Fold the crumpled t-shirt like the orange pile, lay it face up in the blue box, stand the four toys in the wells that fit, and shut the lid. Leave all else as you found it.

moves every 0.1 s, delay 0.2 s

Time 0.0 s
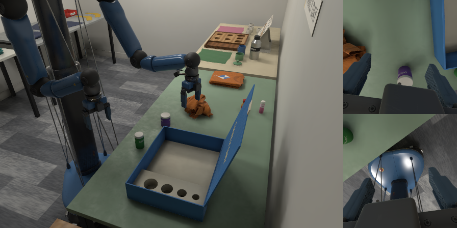C533 R416673494500600500429500430094e346640523 L525673537500600500429500430094e457628578

hold
B500502501
B500507504
B501514508
B501521512
B501528515
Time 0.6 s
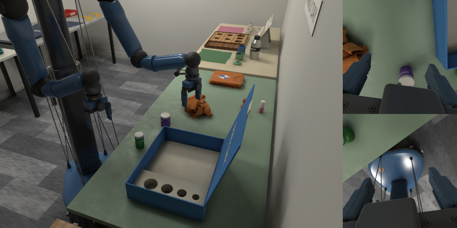C533 R418673495501600500430500429094e347640524 L526673539500600500430500429094e458628579

B501535518
B501540522
B501544525
B501549527
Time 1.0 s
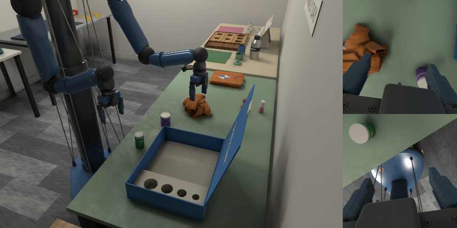C533 R432673507500600500433500426094e359640531 L538673557500600500433500426094e467628591

B501552528
B500555530
B500557532
B501559533
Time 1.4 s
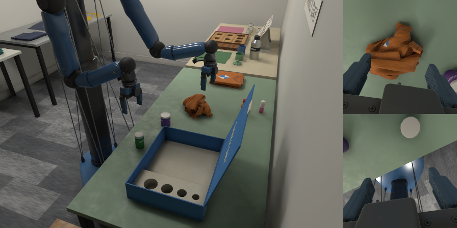C533 R454673529500600500440500420094e378640546 L555673587500600500440500420094e481628615

B501559532
B501559532
B501557531
B501555531
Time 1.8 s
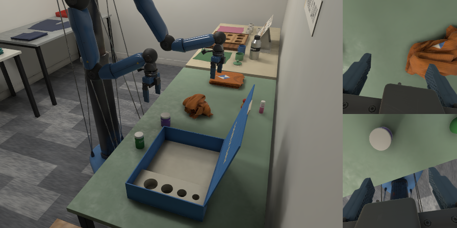C533 R477673557500600500448500414094e399640566 L572673626500600500448500414094e495628645

B501552529
B501548527
B501544524
L499499499 B501539522
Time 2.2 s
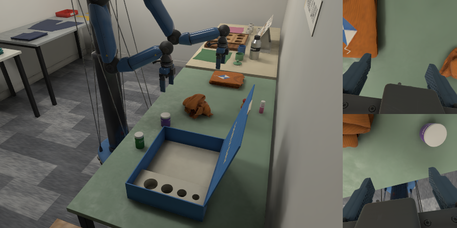C533 R496673585500600500457500410094e418640586 L584673662500600500457500410094e505628674

B501534519
B500528515
B500521511
B501514508
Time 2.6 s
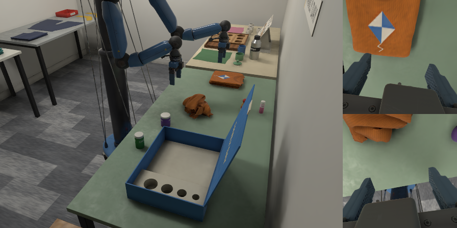C533 R507673605500600500462500407094e430640603 L590673688500600500462500407094e511628696

B501507505
hold
hold
hold
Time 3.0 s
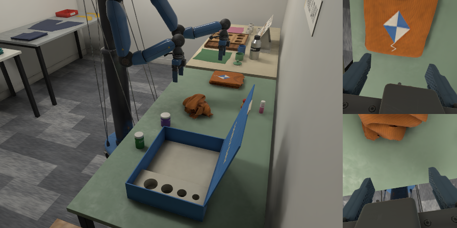C533 R510673612500600500464500407094e434640609 L591673696500600500464500407094e513628705

hold
hold
hold
hold
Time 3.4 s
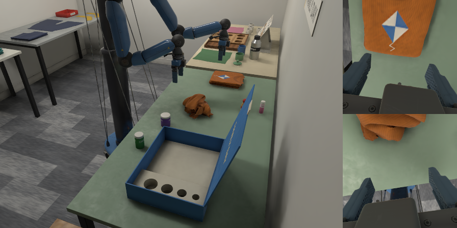C533 R510673611500600500464500407094e434640609 L591673695500600500464500407094e513628704

hold
hold
R506501490 L493500484500507500500
R513503481 L486501469500514500500
